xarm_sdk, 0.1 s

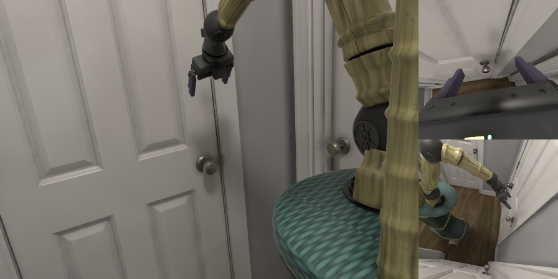R 644 24 1222, 68 -12 -72, 1 -99 17, 106. Camera -230 436 1358, 87 -39 -30, -44 -89 -11
arm.set_servo_cartesian([644.1, 23.9, 1221.6, 166.6, -42.2, 9.4])
arm.set_gripper_position(817)

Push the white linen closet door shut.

arm.set_servo_cartesian([612.9, 24.0, 1235.4, 167.1, -41.7, 9.0])
arm.set_gripper_position(849)
